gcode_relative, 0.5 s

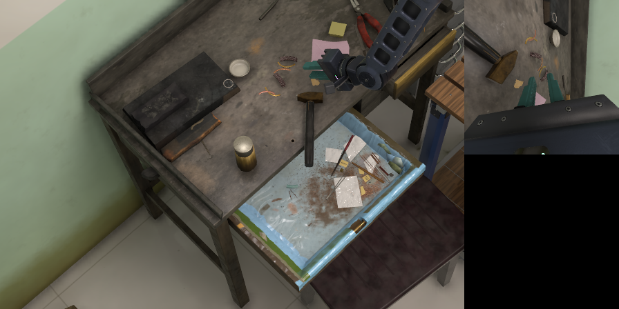R 558 450 73, 79 23 -57, 56 13 82, 23. Camera -270 1259 1811, 40 -25 -88, -67 -73 -10

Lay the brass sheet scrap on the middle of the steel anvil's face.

G91 G1 X2.9 Y-8.0 Z-7.6 A-0.3 B-0.2 C0.0 S23.5
